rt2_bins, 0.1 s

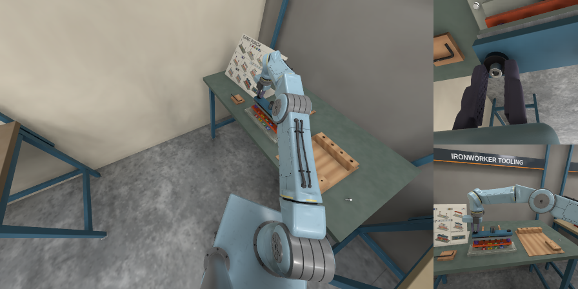R 754 220 149, 6 2 -100, -69 -72 -5, 20. Camera 5 210 700, 51 20 -84, 36 -93 0

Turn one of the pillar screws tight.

0 129 127 128 126 127 159 187
